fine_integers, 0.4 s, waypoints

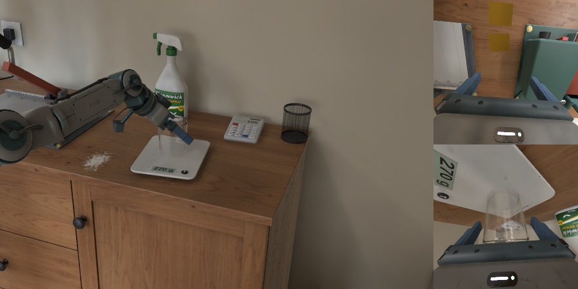R 701 -584 877, 54 -44 -72, 62 78 0, 110. L 724 239 955, 0 0 -100, 0 100 0, 110. Camera -428 -1066 1444, 85 28 -44, 33 -94 4
70136,-58372,87667,7884,22629,-3240,10977,72444,23916,95455,-1,-31394,-34,11000

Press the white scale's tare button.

64358,-54552,90099,7893,22678,-3236,10977,72451,23921,95459,-1,-31406,-19,11000
